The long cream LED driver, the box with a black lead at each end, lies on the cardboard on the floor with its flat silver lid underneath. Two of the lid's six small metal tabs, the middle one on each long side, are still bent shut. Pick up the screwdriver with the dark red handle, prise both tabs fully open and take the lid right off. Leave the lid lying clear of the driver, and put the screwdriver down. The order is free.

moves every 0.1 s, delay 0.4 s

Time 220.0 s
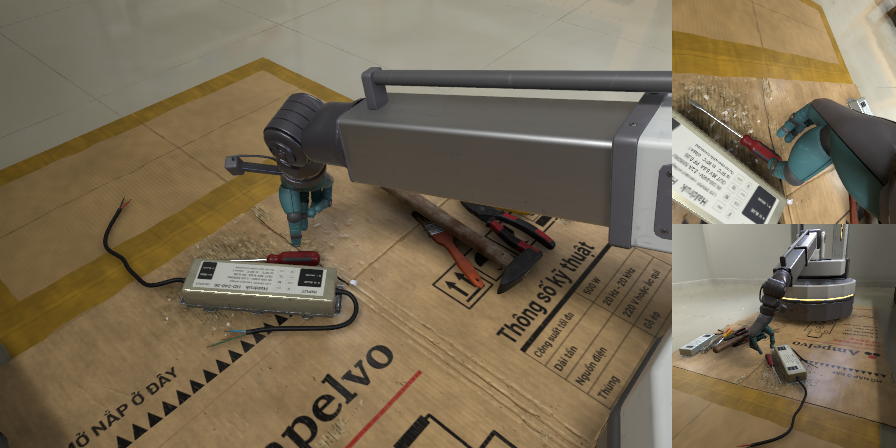C543 R481640403500597474500526597033t515523622i523571623m506572623r492531578l482532570e504577375

R501519499494500500500
R500516498496500500500
R500512497498500500500
R500510496
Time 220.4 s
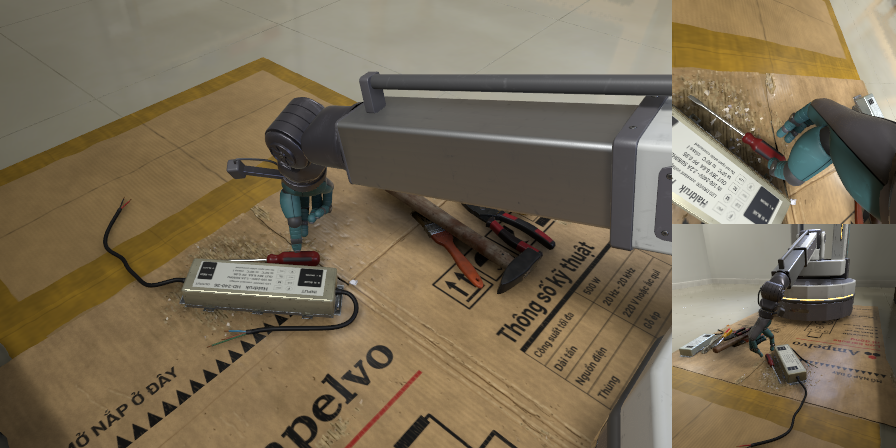C543 R481646403500595468500532595033t515523622i523571623m506572623r492531578l482532570e504581378

R501509496
R501506498
hold
hold
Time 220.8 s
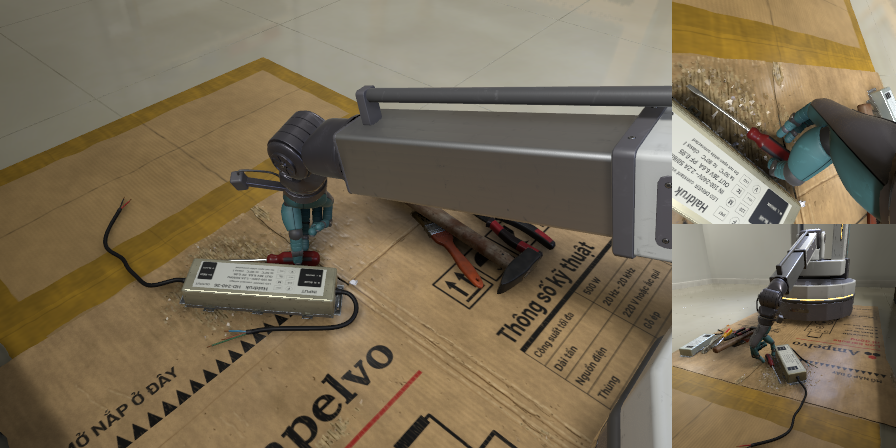C543 R481651402500593464500536593033t515523622i523571623m506572623r492531578l482532570e504586379

R500503498502500500500t500504500i500497500m500497500
R500502497504500500500t500506500i500496500m500496500
R500502497506500500500i500495500m500496500
R500501498507500500500t499505500i500495500m500496500
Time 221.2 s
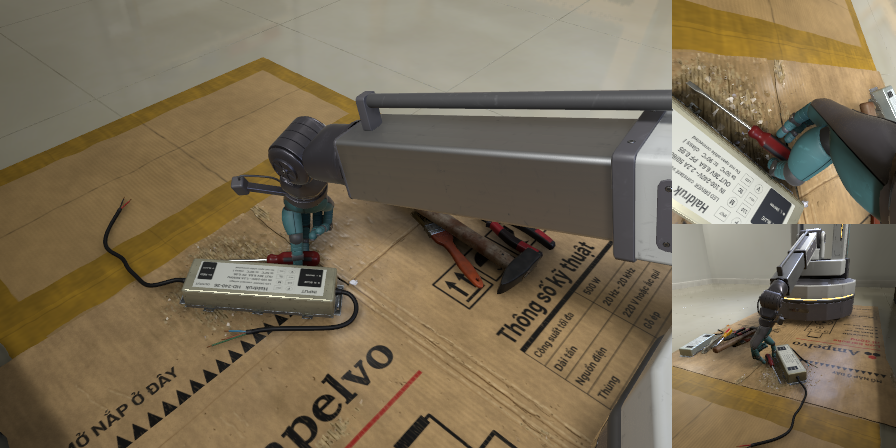C543 R481652401500594465500535594033t515523622i523571623m506572623r492531578l482532570e504587379

R500500499507500500500t499505500i500495500m500496500
R500500499506500500500t499500500i500501500m500496501
Rt500499499m500496500
Rt501509497i499494499m500497499r500500499l501500500
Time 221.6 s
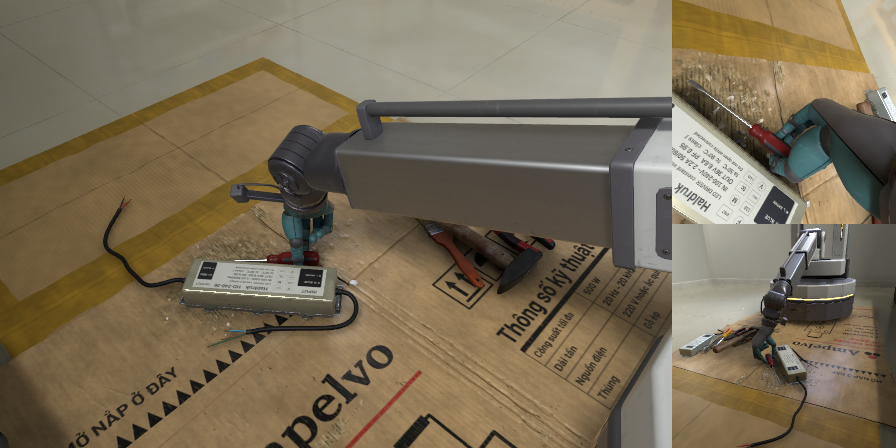C543 R481652401500596472500528596023t515529622i524566623m506567623r492531578l482532570e504588374

Rt502518494i499489498m500495497r500499496l501499497
Rt503524492i499487497m499492496l502499496
Rt503522492m499490496r500499496
Rr500499496l502500496
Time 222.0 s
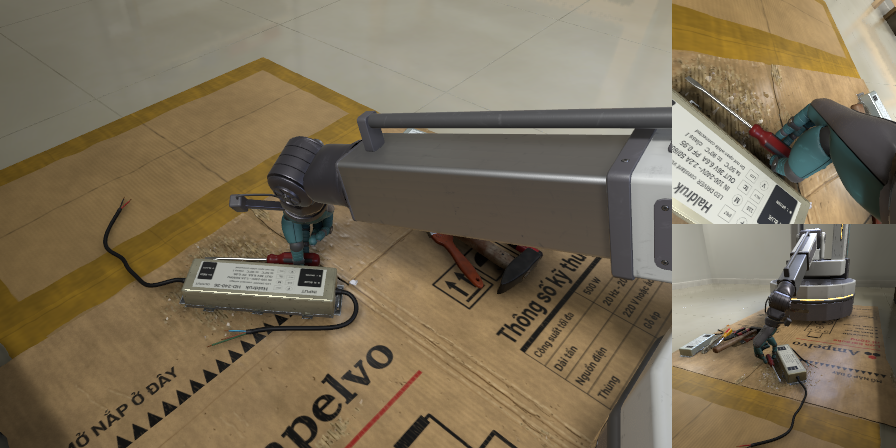C543 R482652401500597477500523597021t515529622i523566623m506564623r492531578l482532570e504588371

Ri498488497r500499496l501499496
Rr500499496l501499496
R500499500r500499496l501499496
R500494501r500499496l501500497
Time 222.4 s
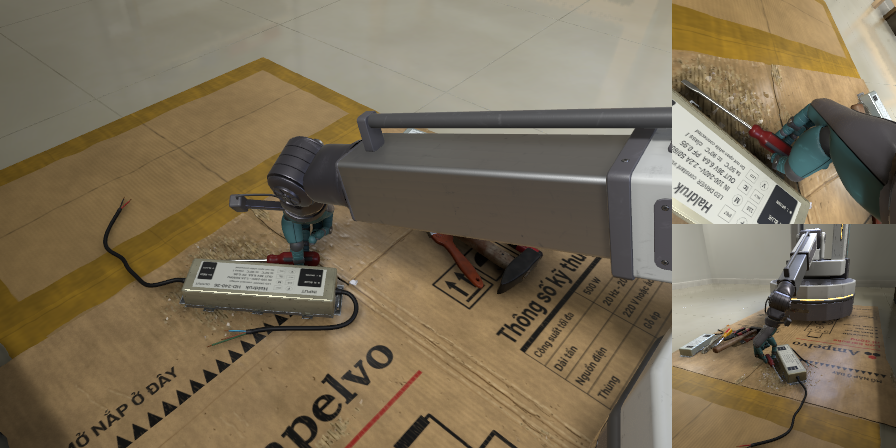C543 R482652401500597477500523597018t515532622i524564623m506565623r492530574l483531566e504588371

R500488501m500490496r500499496l501500497
R500484502r500499496
R500482502
R500482502r500500497l500501499
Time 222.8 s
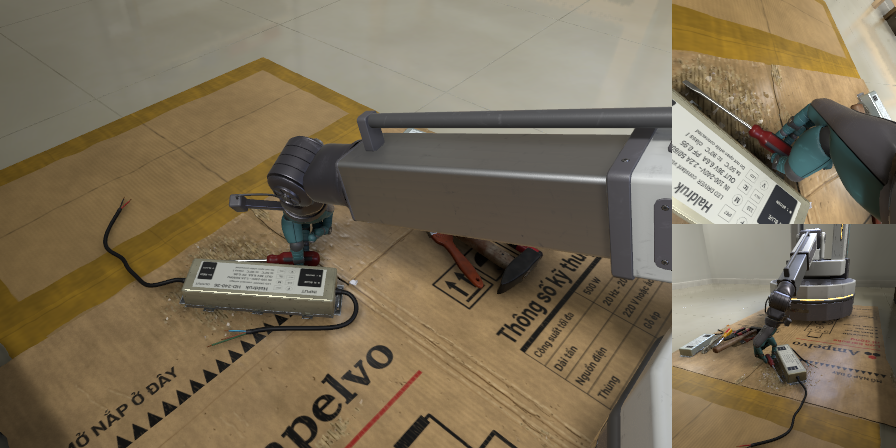C543 R482652401500597477500523597018t515532622i524565623m506565623r492529569l483530561e504587371

R500482502
R500484502
R501487501
R501493500r499501498l500501500
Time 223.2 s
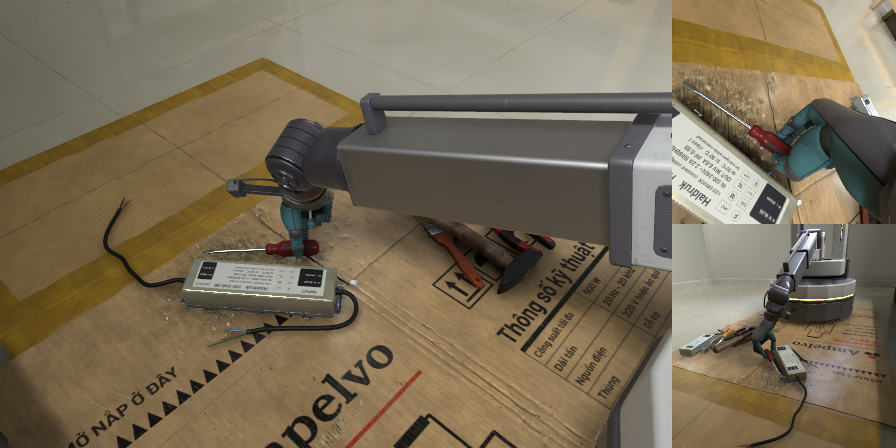C543 R482645401500597477500523597018t515532622i524565623m507565623r492528566l483530558e504581372

R500497500
hold
hold
R499500500500498500500
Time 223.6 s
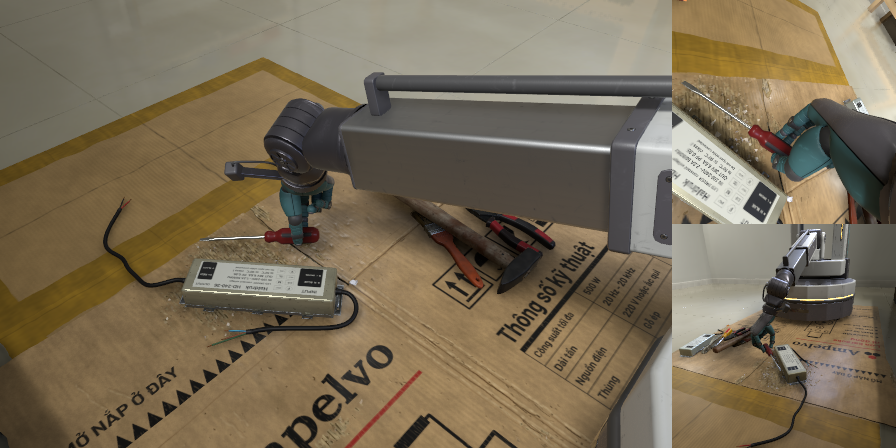C543 R482639402500597477500523597018t515532622i524565623m507565623r492528565l483531557e505577372

R498500499499495500500
R498500498499491499500
R497499498499488499500
R495499497498483499500
R494500496497479499500
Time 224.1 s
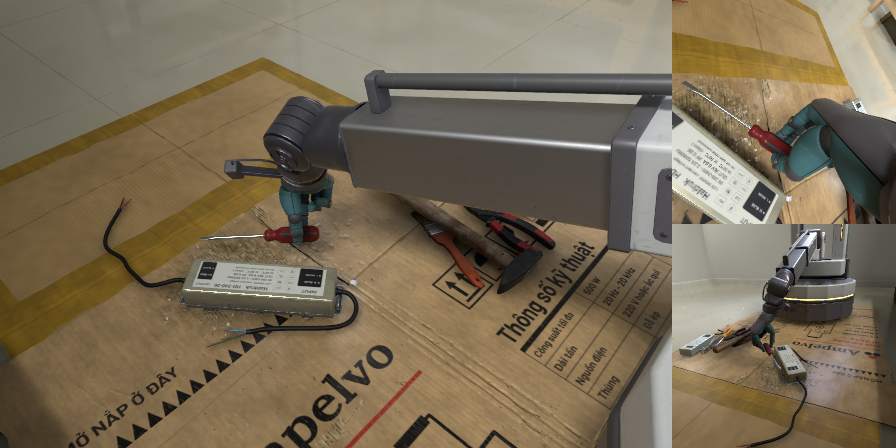C543 R481639402501597477498523597018t515532622i524565623m507565623r492529564l483531557e505577372

R494500496497477498500
R493499495497477498500
R493499495497477498500i498487497m499489495r500500498
R493500495497477499500
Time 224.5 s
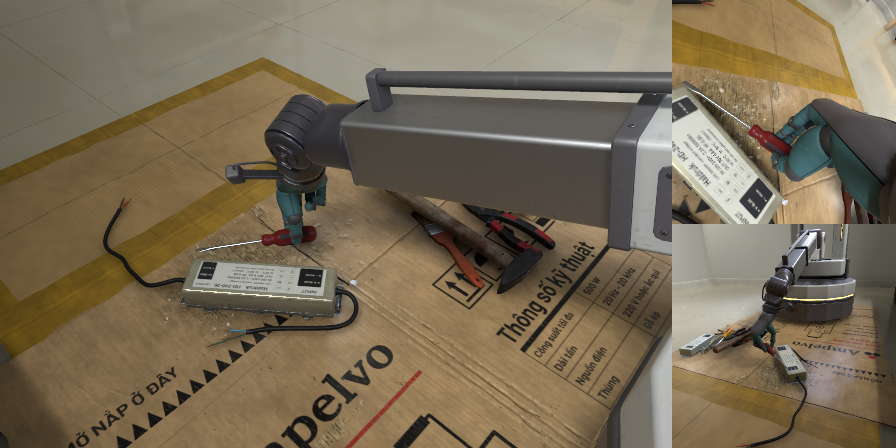C543 R480639400507597476479525594018t515532622i524565623m507565623r492529564l483531557e505576373

R493500495497477499500
R493500494497477498500
R493500494497476498500
R493500494497476498500
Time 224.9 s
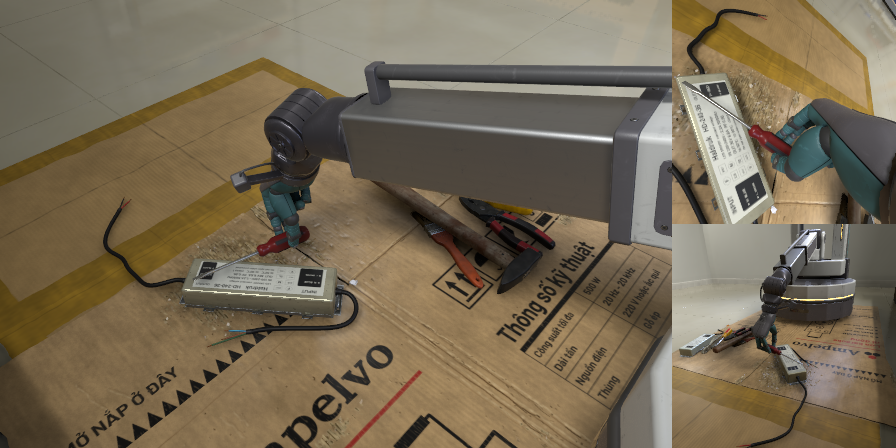C543 R478639399518595476450530581018t515532622i524565623m507564622r492529564l483531557e504576376

R493500494497477498500
R493500494497477498500
R493499494497477499500
R493499494497478499500
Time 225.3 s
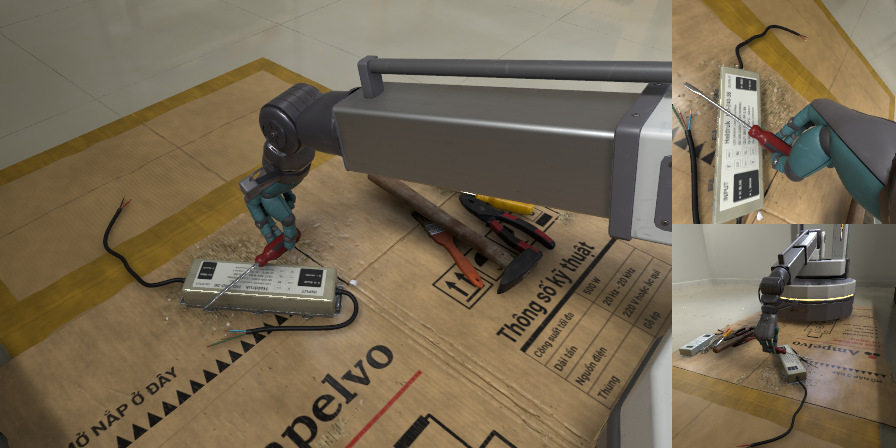C543 R475639396528594480427535558018t515531622i524564623m507564622r492529564l483531557e502575379

R494500494497481499500
R495501495498485499500
R497503497498490499500
R498506499499494499500
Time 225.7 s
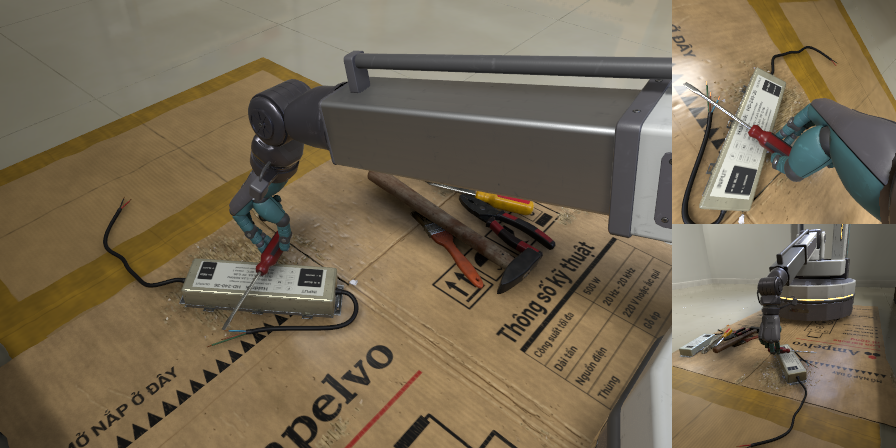C543 R472639394536592487413538530018t515531622i524564623m507564622r492529564l483531557e498575381

R499508500499497500500
R500508499
R501506500500500500500
hold
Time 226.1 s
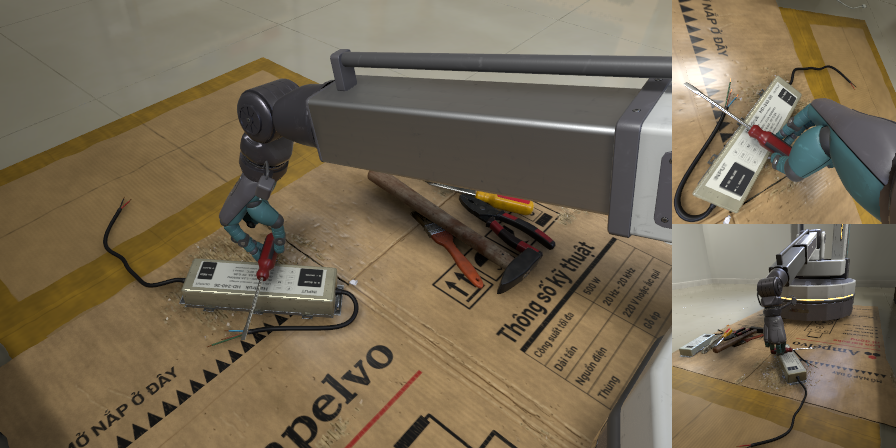C543 R471640392540591492409540511018t515531622i524564623m507564622r492529564l483531557e495576382

hold
hold
R500502500
hold
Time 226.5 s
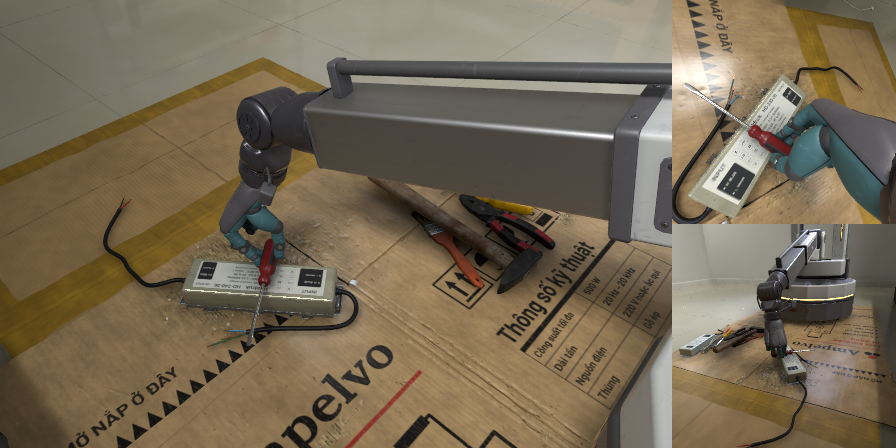C543 R470642392540591493409540509018t515531622i524564623m507564622r492529564l483531557e495578382

hold
R501502500t503516495i499492498m499493497r500500499
Rt501505498i500497499m500497499
Rt500499500i500501500m500501500r499500500
Rr499500500
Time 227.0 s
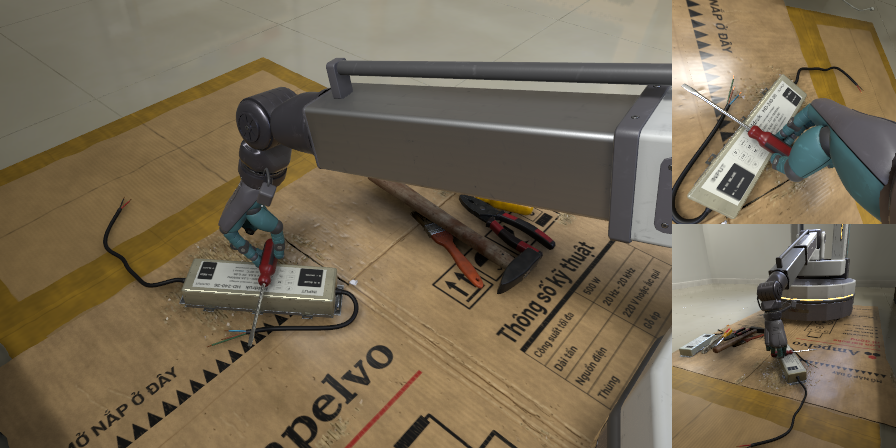C543 R470642392540591493409540509018t515531622i524563623m507564622r492529564l483531557e495578382

Ri500501500m500501500r500500499
Rt500500499i500502501m500501500r500500499
Rt500498499i500505500m500503500r500500501l500500501
Rt501494499i500510500m500507500r500500503l500499504
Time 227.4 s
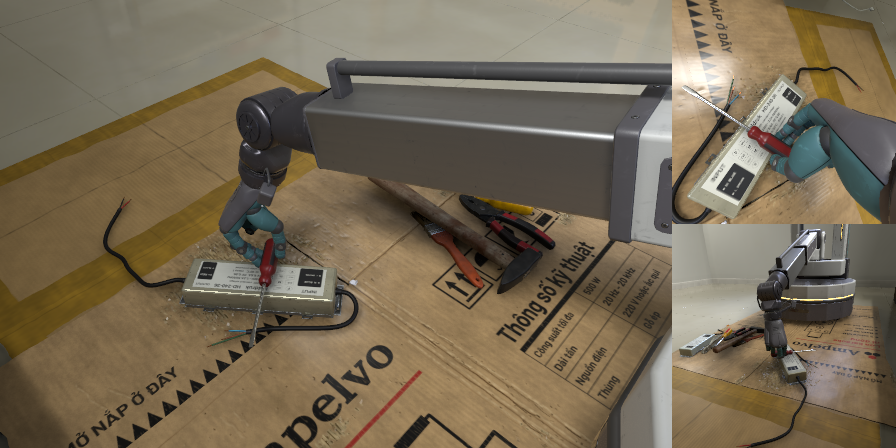C543 R470642392540592493409540509021t515528622i524564623m507565622r492529564l482531557e495578382

Rt501490500i500516500m500511501r500499506l500500508
Ri500519499r500501508l500500505
Rt500496500i500520498m500504500r500502507l500501508
Ri501520498r500501504l500501504
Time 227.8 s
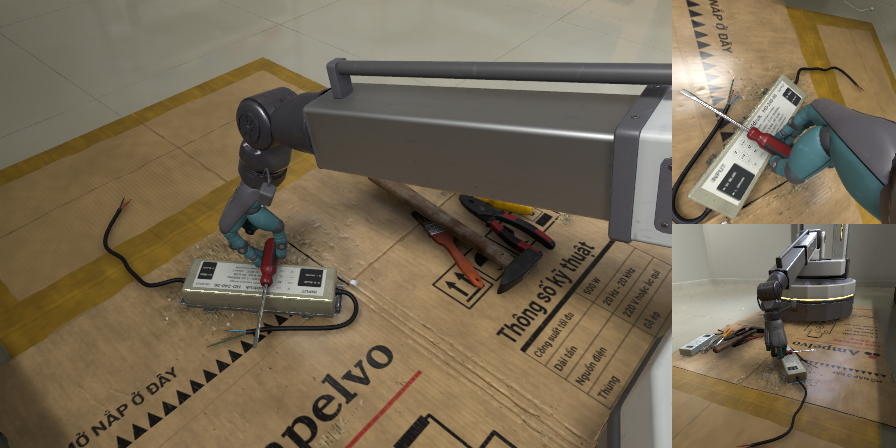C543 R470642392540591493409540509026t515526622i523564623m507568622r492529566l482531558e495578382

Ri501518499r499502505l500501506
Ri502516500r499501503l500501502
R500503500i502516501l500501502
Rl500501502
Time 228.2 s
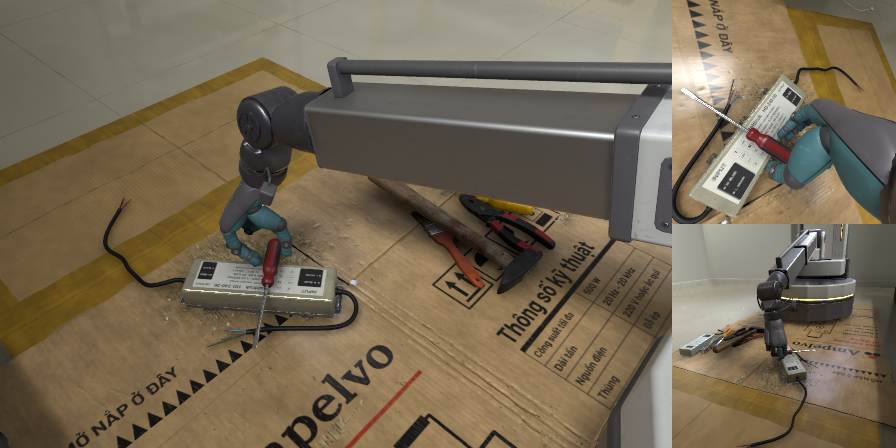C543 R470642392540592493409540509041t515519622i522572621m507576623r492530574l482531566e495578382

R500503500i502515501
Ri502514501
Ri503514501
Ri503514501
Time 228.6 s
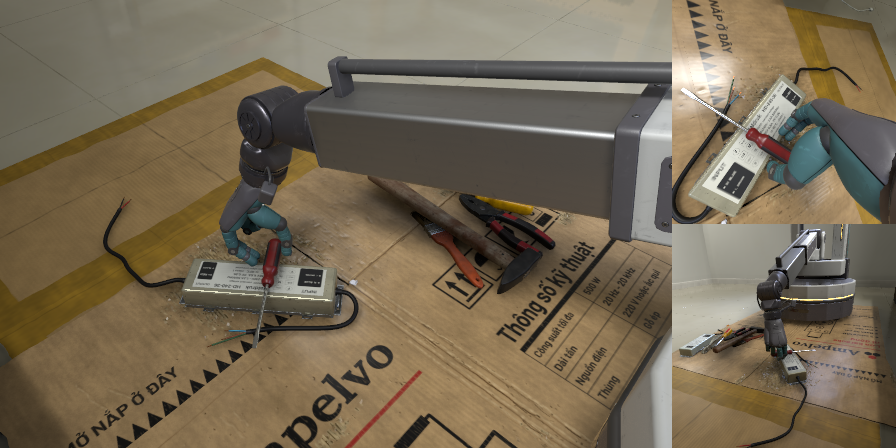C543 R470642392539592493409540509042t515519622i523575621m507576623r491531578l482532569e495578382

hold
R500503499
R499496499i503515500
R499488499
R498484500500500503500
R498483501501500509500i499492500
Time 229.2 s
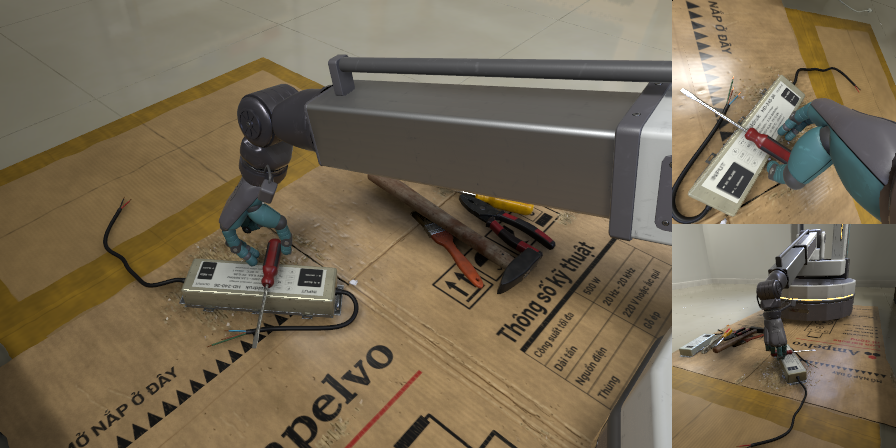C543 R470641393539592493409540510042t515519622i524576623m507576622r491531578l482533570e495577383

R499488501502500515500i498487500
R499493499502500520500i498488500
R499496499503499524500
R499496500503500525500
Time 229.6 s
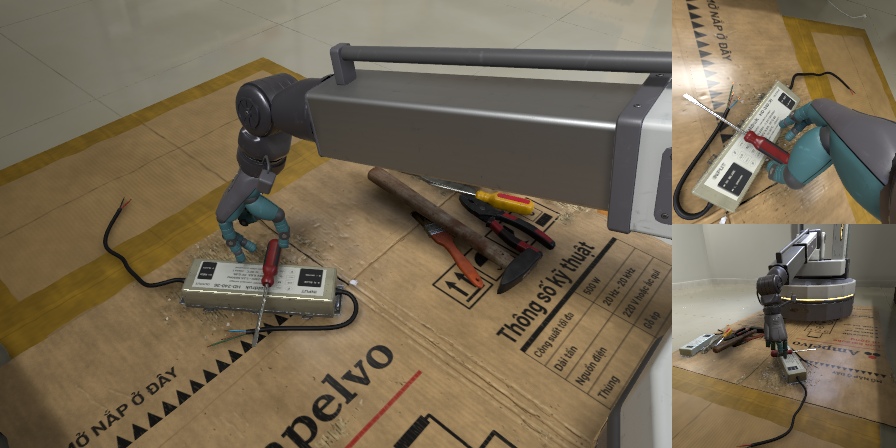C543 R469636392534594494407535510049t515519622i526588623m507576622r491531578l482533570e498573382

R499496501503500525500
R499497501503500525500
R499497500503500524500
R500498500502500523500
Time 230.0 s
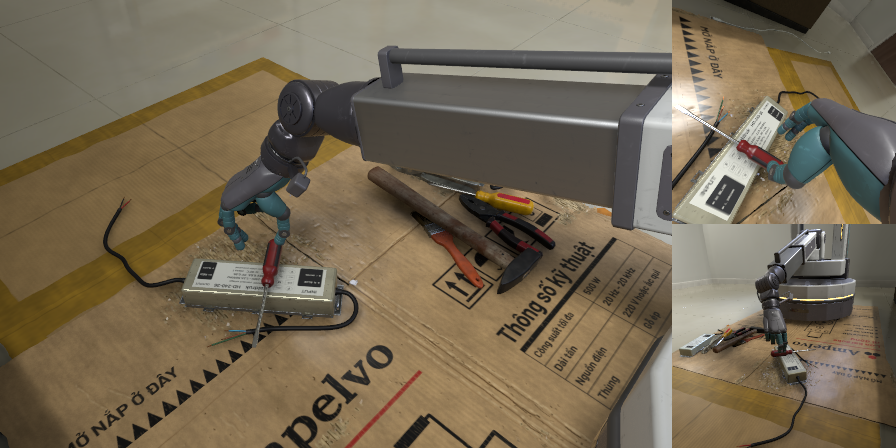C543 R467633392504600498401504510043t515519622i524577623m507576623r491531578l482533570e512575379

R500499501502500520500
R499500501502500516500
R499500500501500511500
R499499500501500507500
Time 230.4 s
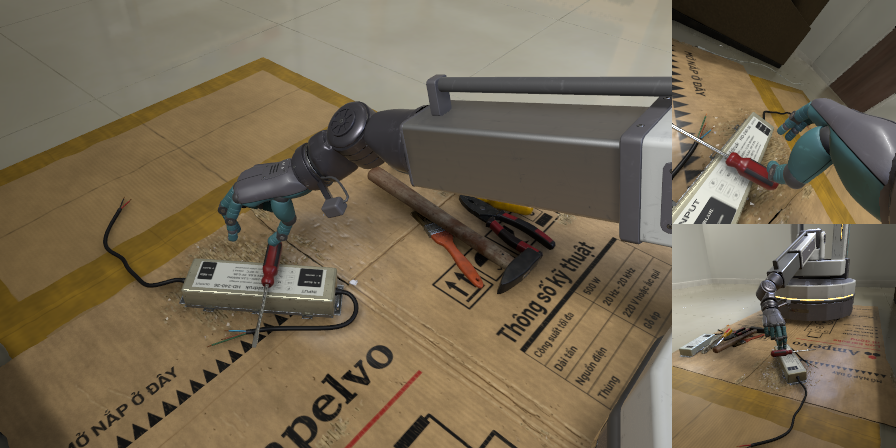C543 R466632393470595502405470509043t515519622i524576623m507576623r491531578l482533570e524583377

R500500500
hold
hold
hold
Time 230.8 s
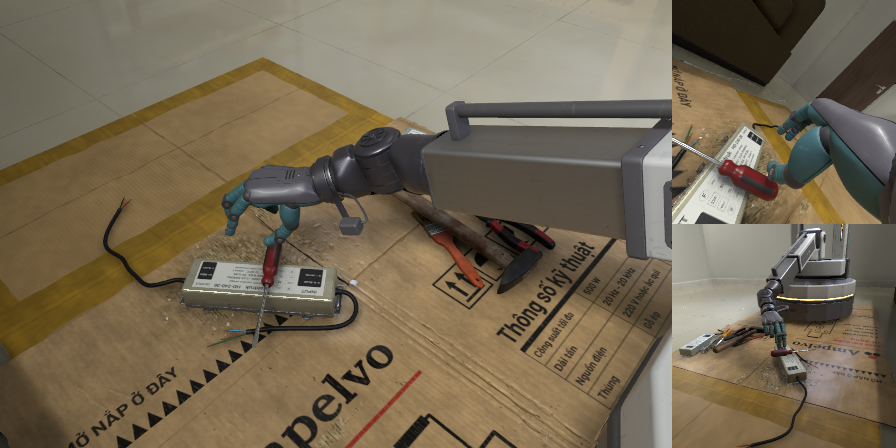C543 R465631393454589504412454508043t515519622i524576623m507576622r491531578l482533570e529589376

hold
hold
R499500499
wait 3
Rt504502501i500504500m500501501
Rt527515500i501520498m500513502r500503505l500500501
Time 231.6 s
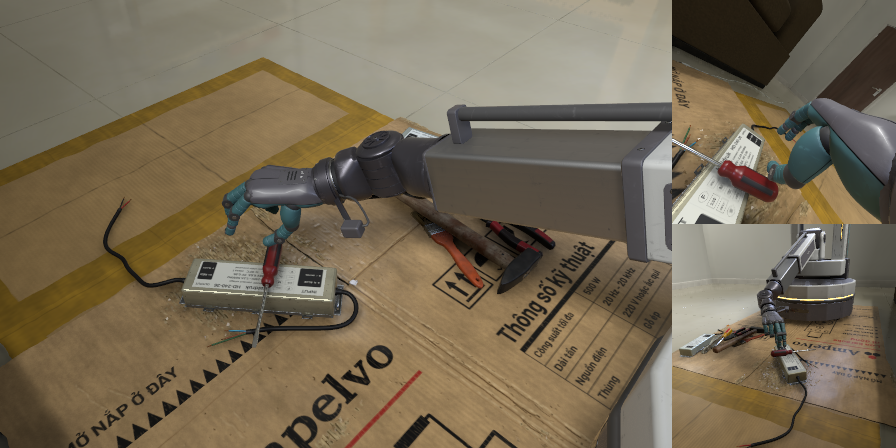C543 R465631393453588505412453508043t515519622i524576623m507576622r491531578l482533570e529590376

Rt548536489i502540489m499538498r497522530l497507515
Rt549556471i502552476m498556487r492571538l488536532
Rt523565458i502543473m498553479r492597515l480568523
Rt494555461i501525480m498537477r495587487l482575500
Rm499519485l487551485
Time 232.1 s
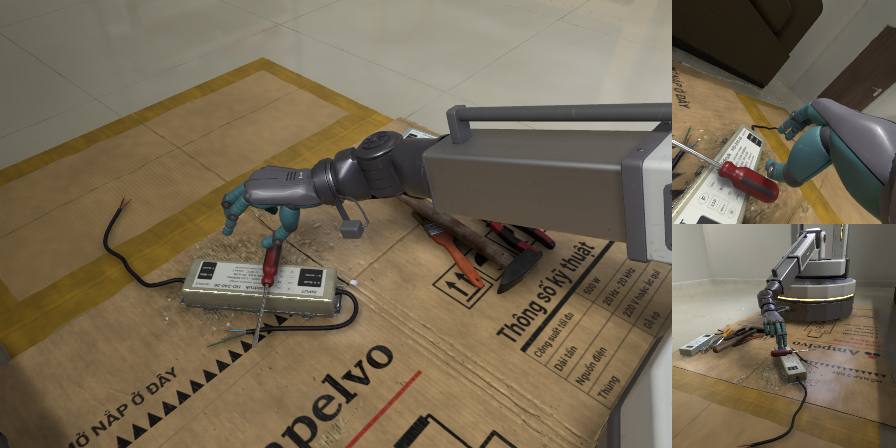C543 R465631393453588505412453508046t531525623i525588622m507583624r491533581l481533571e529590376

Rt489514490i500504495m500509491l497522486
Rt494504498m500504496r500504495l500508493
Rt497501501r502486513l506496504
Rt498501500r503485513l505496505
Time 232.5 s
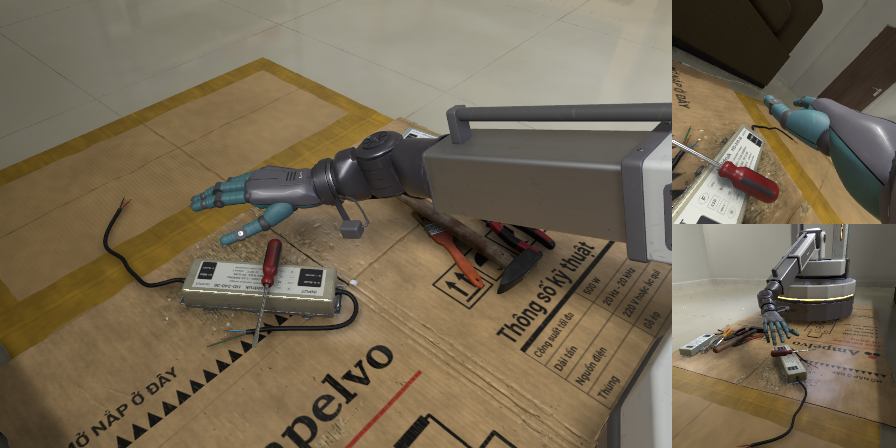C543 R465631393453588505412453508030t566596579i527638595m504644603r483632603l462604595e529590376

Rr503485513l504495506
Rr502486510l501495505
Rr501489507l501492506
Rr501486508l501491506
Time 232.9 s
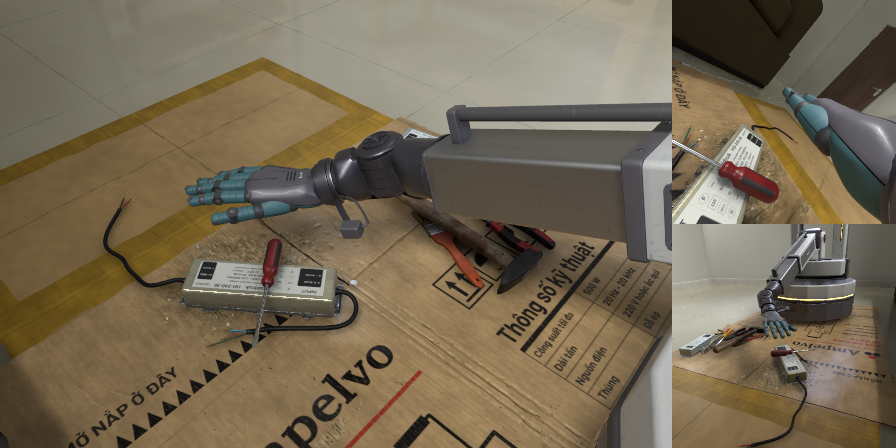C543 R465631393453588505412453508027t556603575i527640592m504650597r484633602l463614588e529590376

Rl501491506
hold
Rl501494503
Rl501496502
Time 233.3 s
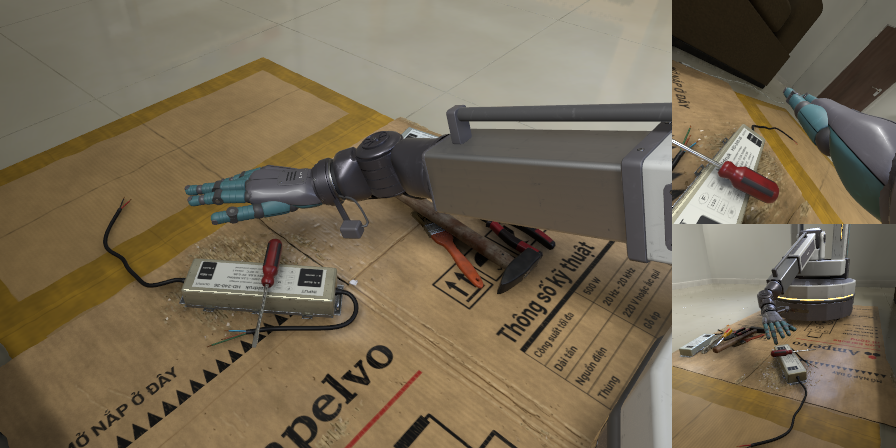C543 R465631393453588505412453508026t556604574i527640592m504650597r486616615l466606595e529590376

hold
hold
R501508498499500501500
R502517497
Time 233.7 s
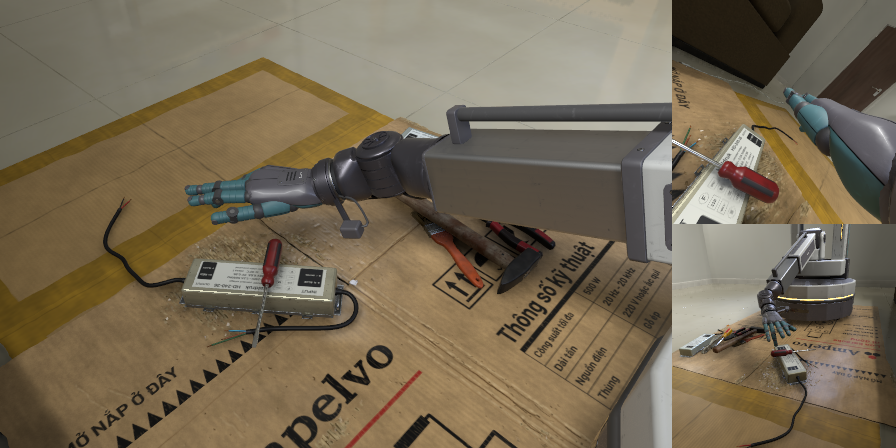C543 R465631393453588505412453508026t556604574i527640592m504650597r487608619l467597601e529590376

R502526495500500501500
R502530494501500502500
R502532494
R503532494500500501500
R502526495
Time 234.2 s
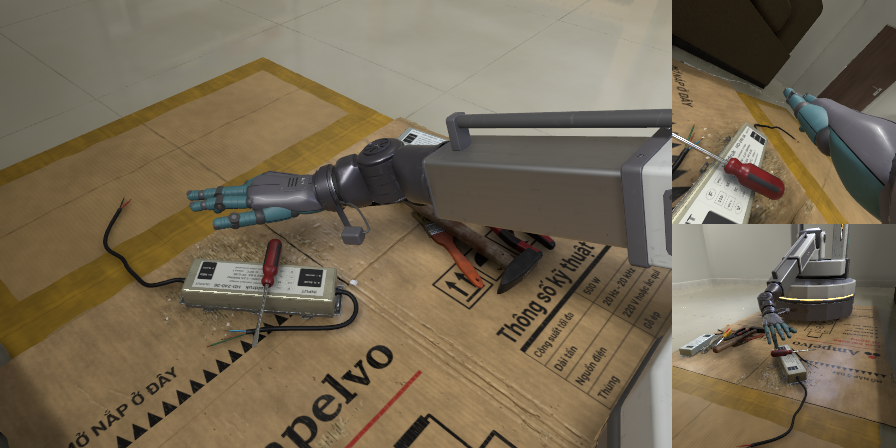C543 R465635392453588504412452508026t556604574i527640592m504650597r487608619l468596601e530595375

R501520497500500501500
R500514499
R500511500
R500508500
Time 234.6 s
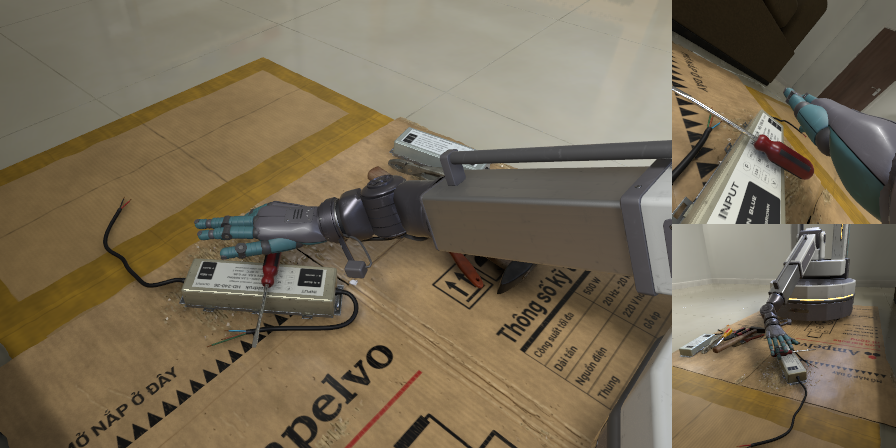C543 R466649389451587505414450508026t556604574i527640592m504650597r487608619l468596601e530607373

R500508500
hold
hold
hold
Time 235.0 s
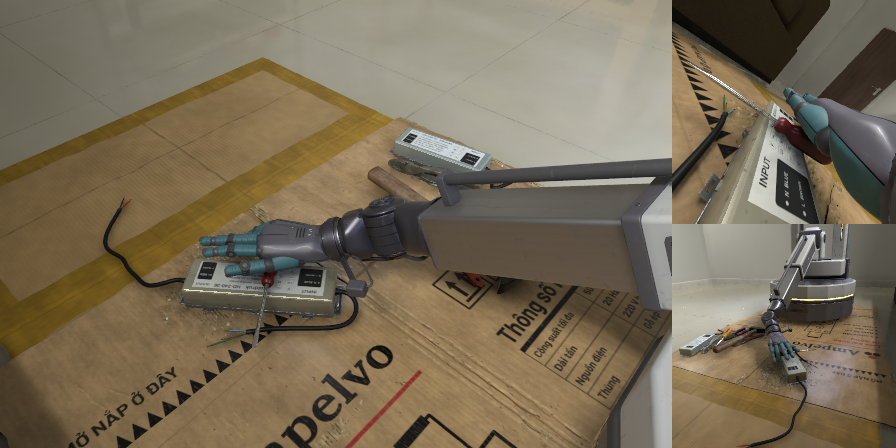C543 R466654389450586505414450508026t556604574i527640592m504650597r487608619l468596601e530612373

R500502500t500501499
R500504500t499500500
R500504500t500500499
hold
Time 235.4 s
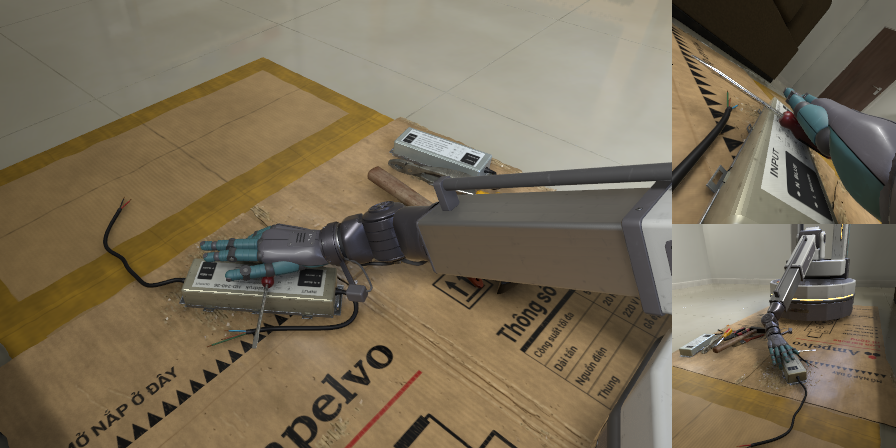C543 R466656389450586505414450508026t556604574i527640592m504650597r487608619l468596601e530613373

Rt498501499
Rt498502498
Rr500503499l500494503
Rt498502499r499501499l497492503
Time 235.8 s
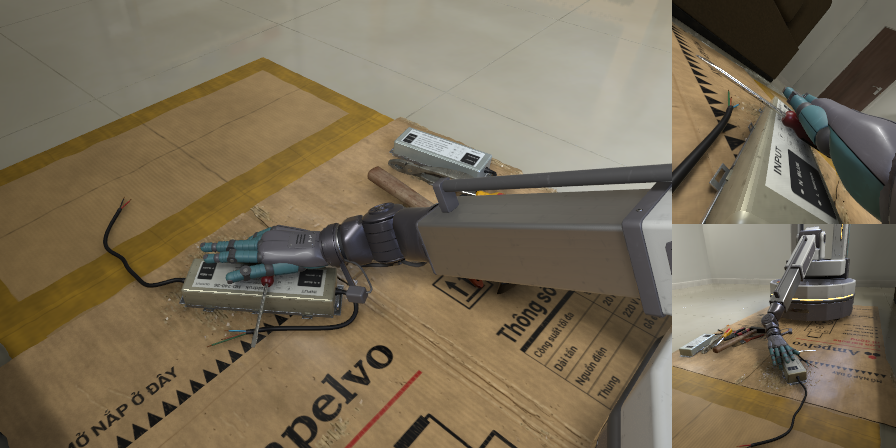C543 R466656389450587505414450508027t558603573i527640592m504650597r487608619l468596601e530613373

Rr499488504l495484505
Rr497480506l496483504
Rt500501499r497480505l497483503
Rt500500499r499480503l500483501
Rt500499500r501480501l500483500
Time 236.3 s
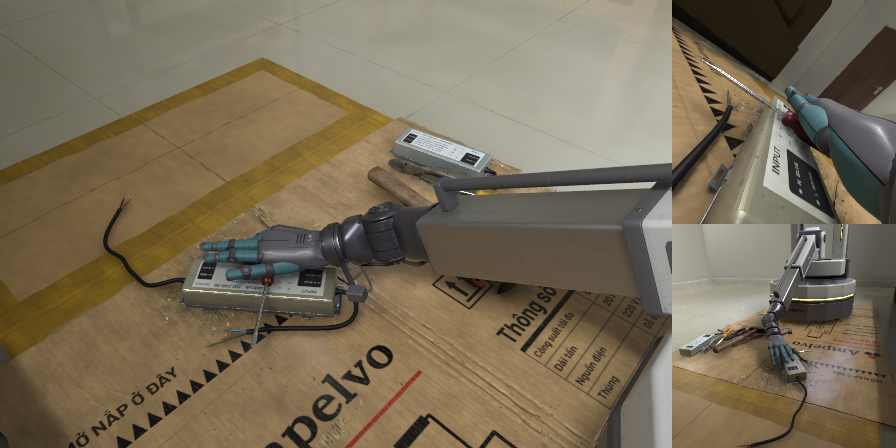C543 R466657389450587505414450508025t556606571i527640592m504650597r486607619l465588604e530614373

R500501500500500500500t501498503r502480500l502483498
Rt501497505r502480498l505485497
Rr503481496l507486496
Rr503481495l508487495
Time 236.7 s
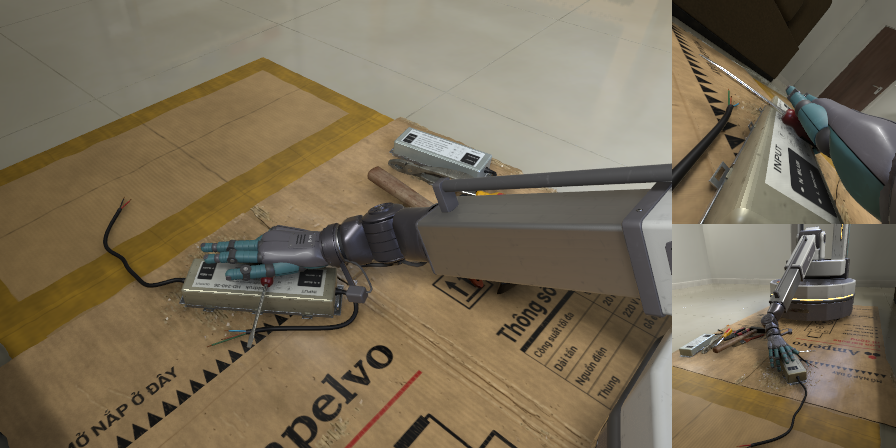C543 R466657389450587504414450508024t554606571i527640592m504650597r484581625l463565607e530614373

Rt500501498r503482494l507487494
Rt500501499r502482492l505490494
Rr502482492l501493496
Rr502483491l499494497
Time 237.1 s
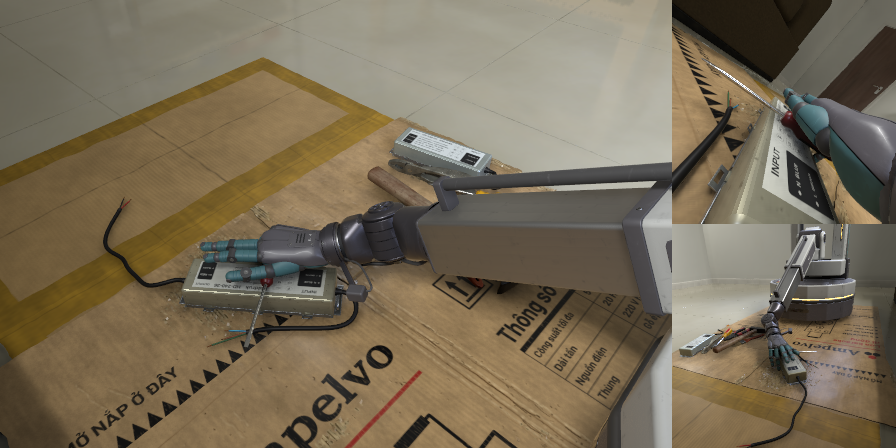C543 R466656389450587504414450508027t556603575i527640592m504650597r487559622l468547603e530613373

Rt500500501r501502499l498495499
Rt499499502r502508500l491506504
Rr501508500l490507504
Rr501509501l490508504
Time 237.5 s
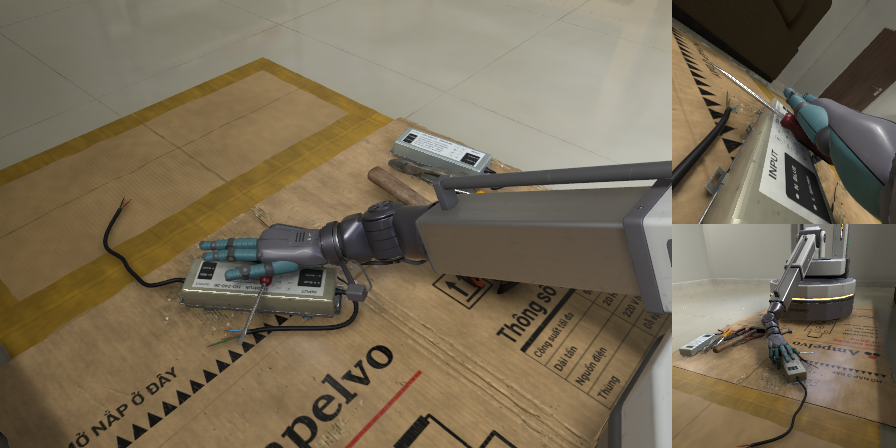C543 R466655389450586505414450507026t556604574i527640592m504650597r487551619l476542599e530613373

Rt501500500r499511502l494504502
Rt501499501r496515503l496502501
Rt501500500r495510503l496502501
Rt502500499r498500501l497502501
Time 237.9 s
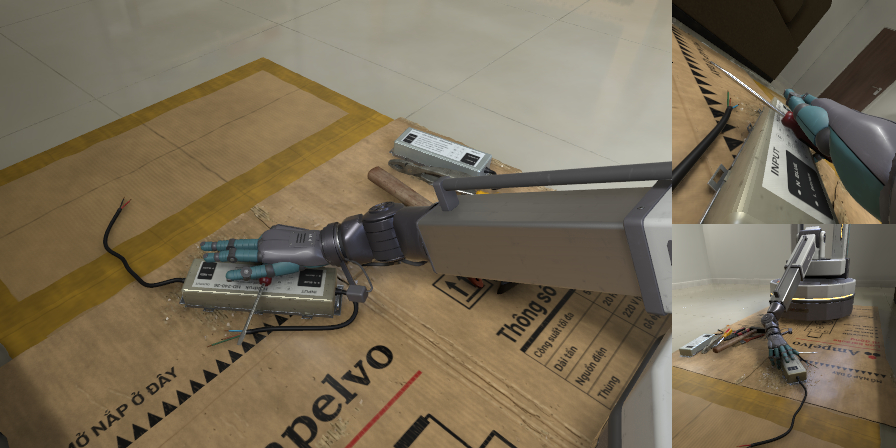C543 R466656389450587505414450508026t554604575i527640592m504650597r489558619l469550604e530614373

Rt501500500r501494499
Rt501501497r502493499l498501501
Rt500500499l498502501
Rl497502500
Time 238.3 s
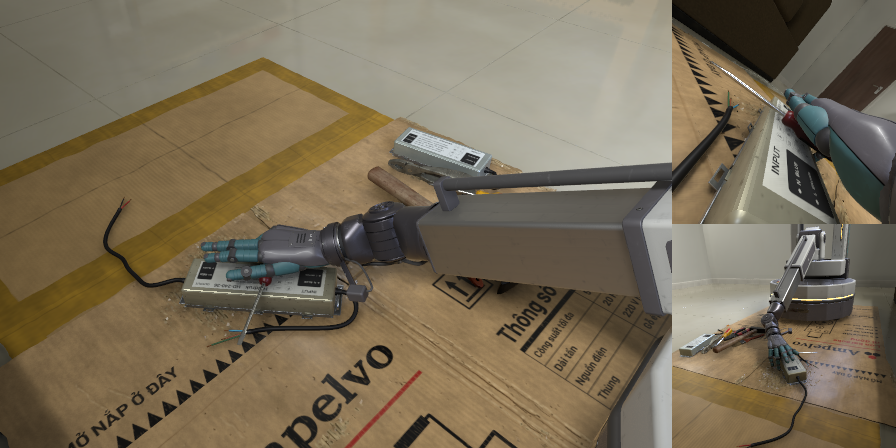C543 R466656389450587504414450508026t555604575i527640592m504650597r485570622l465555606e530613373

Rl497503500
hold
R500504500501500501500l499500500
R499503501502500502500
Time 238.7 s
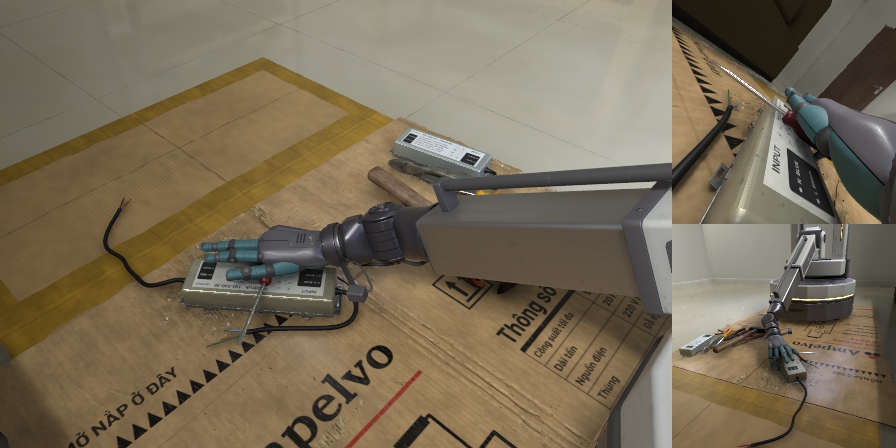C543 R466656389450587504414450508025t555605572i527640592m504650597r487564621l463557607e530613373

R499503501503500504500
R498502501504500505500
R498502502504500505500l499500500
R498502501504500505500
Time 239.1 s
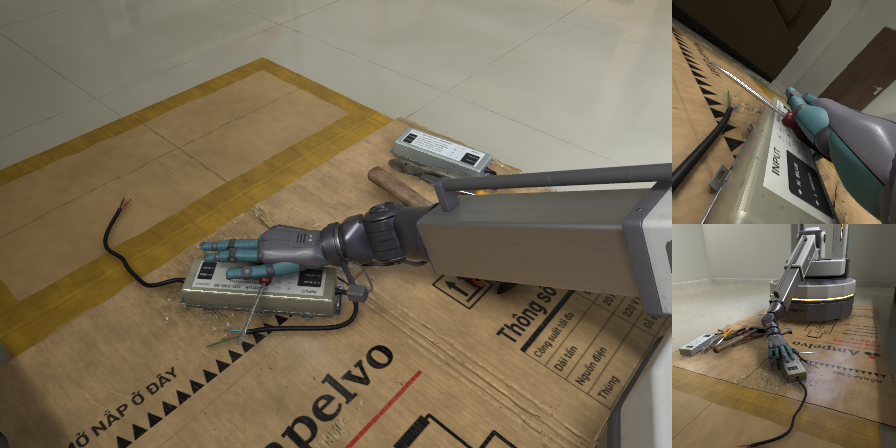C543 R466656389449586505414449508025t554605572i527640592m504650597r487563621l461559607e531614373

R499502501503500504500
R499503501502499503500
hold
hold
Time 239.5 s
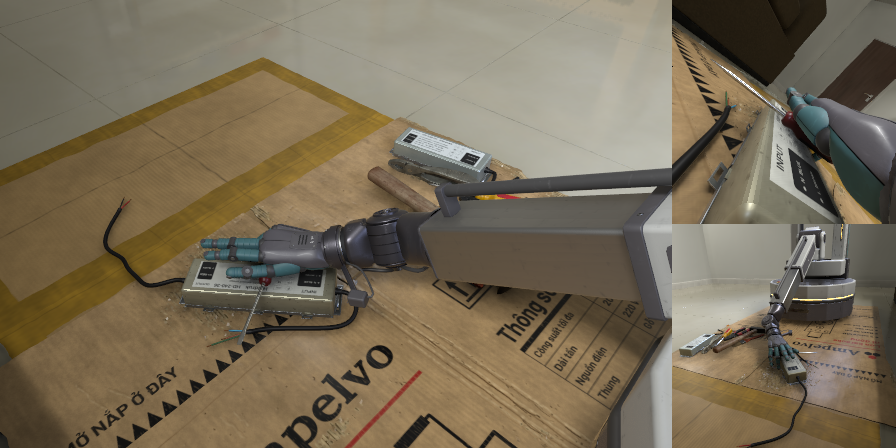C543 R465655389444582509418443505025t554606572i527640592m504650597r487563621l461559607e531616373

hold
Rt502497505r501490498
Rt502497504r502482493
R500503500t502498503r502482493
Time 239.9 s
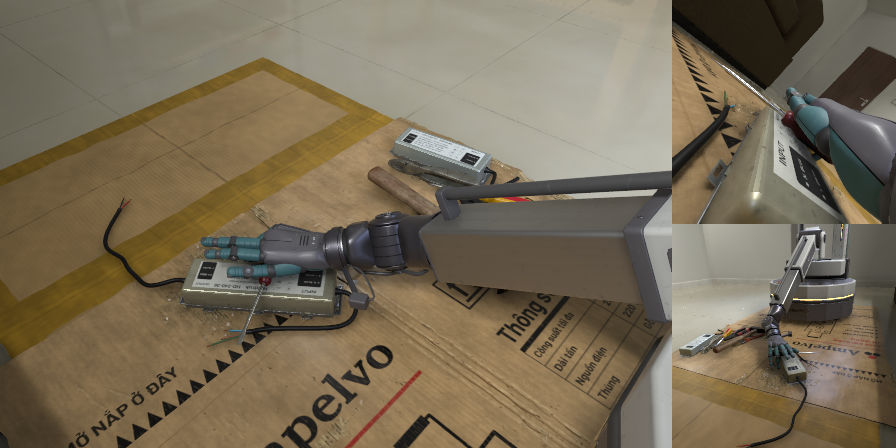C543 R465655389442581509419442504025t554606572i527640592m504650597r487563621l461559607e532617373

Rt502499500r502483491
Rr502485490
Rt502500499r502485489
Rr502489489
Rr501493491
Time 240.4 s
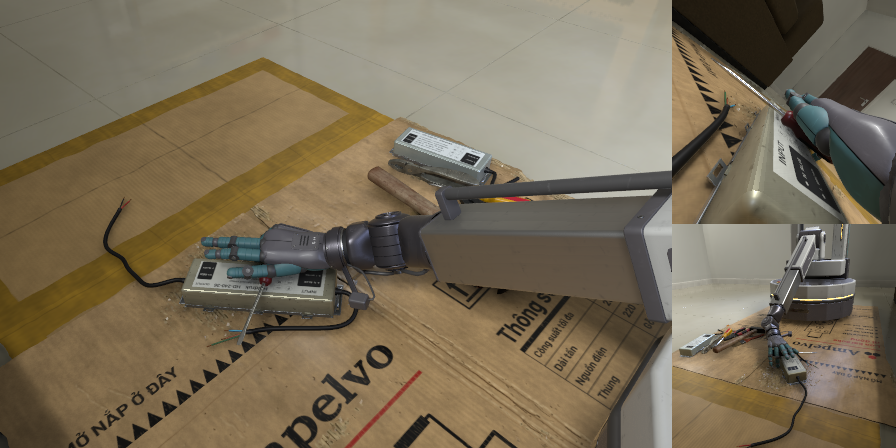C543 R465655390442581509419442504026t554604575i527640592m504650597r489544613l461559607e532617373

Rt501500498r500496493
Rt501500499r500497494
Rr500497494l501500500
Rr500498494l502501500
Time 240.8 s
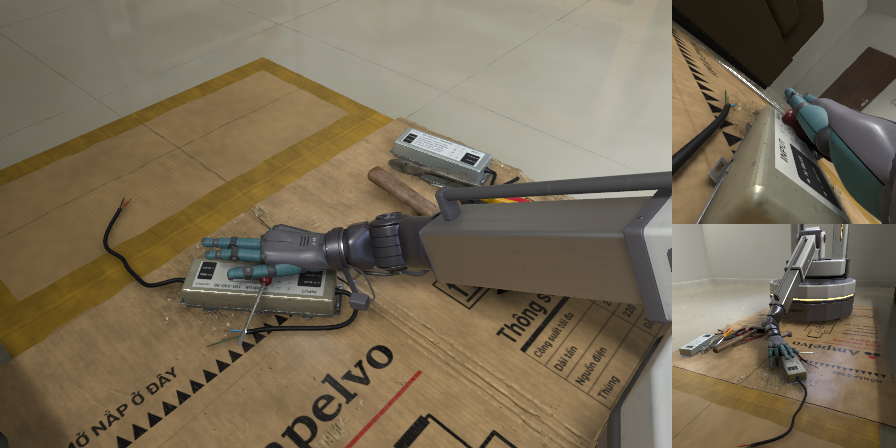C543 R465656390442581509419441504026t555605573i527640592m504650597r492528600l461559607e532617373

Rt502500500r500499494l503501500
Rr500499494l504502500
R498501499501498500500r500499494
R498500499501496500500t501499502r500499494
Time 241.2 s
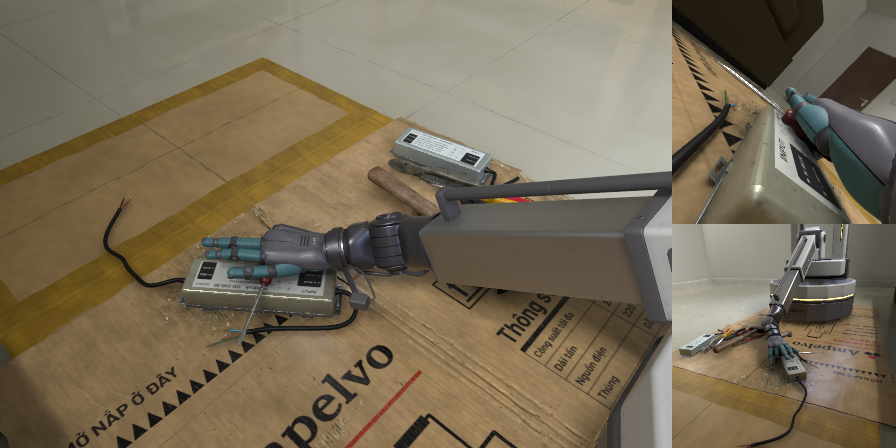C543 R465655390442581509419441504025t554606572i527640592m504650597r491525593l462559607e532617373

R498500499500495500500r500500494
R498500500500496500500r500500494
R498500500r500501494
R499501500500499500500r500501494
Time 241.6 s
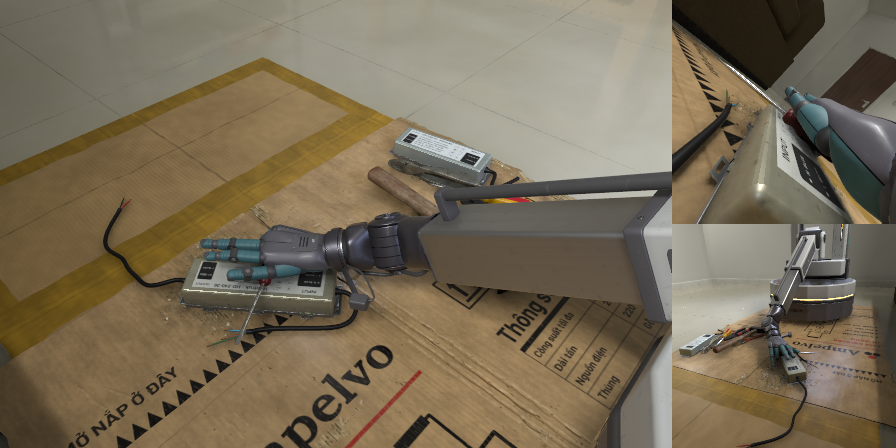C543 R465656389442581508419441501025t556605572i527640592m504650597r491523585l466561607e531617374

Rr500501494
Rr500501494
Rr500501494
Rr500502494
